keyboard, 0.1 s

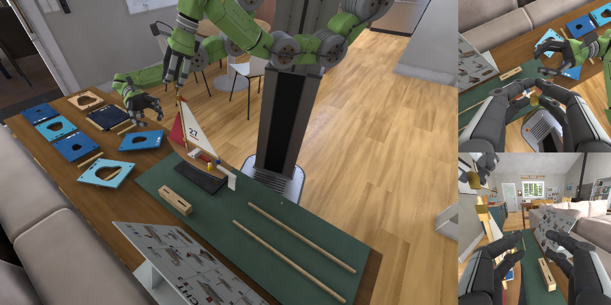R -274 425 617, 61 7 -79, -79 1 -61, 36, tips 18 -26 146, 18 26 146, -18 26 147, -18 -25 147. L -182 304 636, -41 90 -16, -37 -1 93, 0, tips 19 6 146, 18 -6 146, -18 -16 147, -18 16 147. Base. Camera 1452, 0 70 72, 100 1 0

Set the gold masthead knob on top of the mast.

R> x1 L> f2
